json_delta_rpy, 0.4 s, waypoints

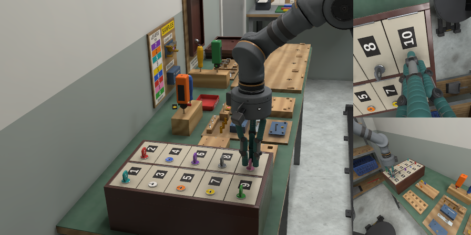R 485 95 159, 0 1 -100, -85 -52 0, 17. Base. Camera 315 1107 755, 31 -85 -41, -95 -32 -6

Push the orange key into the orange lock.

{"arm": {"position": {"x": -0.1, "y": 0.0, "z": 2.0}, "grip": 0.16}}
